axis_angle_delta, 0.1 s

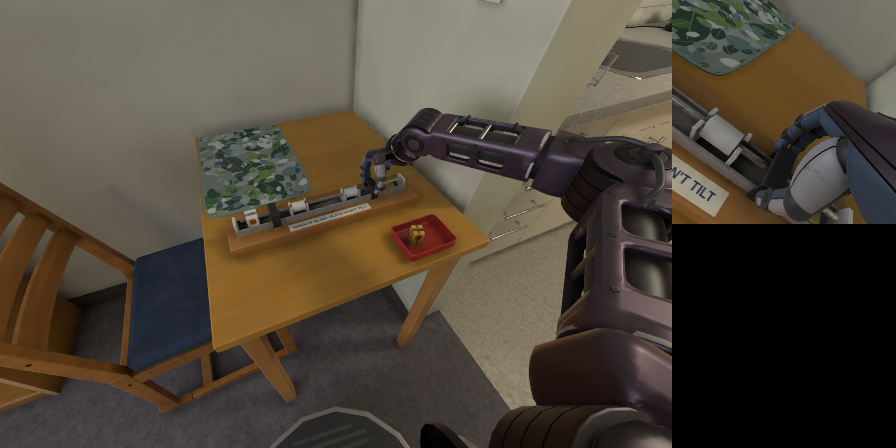R 591 -234 813, -1 11 -99, 99 15 0, 37, tips 13 14 104, 19 64 105, 4 63 105, -8 34 48, -18 35 43. Base. Head -15 47. Camera 127 -23 1210, 66 -17 -73, -26 -97 0

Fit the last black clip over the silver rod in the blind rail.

position: -0.2 0.0 -1.6; rotation: -0.01 1.00 0.07 0.3; gripper: 2.2; thumb: 0.2 3.8 -1.4; index: -0.1 -1.8 -0.4; middle: 0.0 -1.9 -0.7; ring: 0.0 0.1 -0.1; little: 0.0 0.1 -0.1
base: 0.0 0.0 0.0
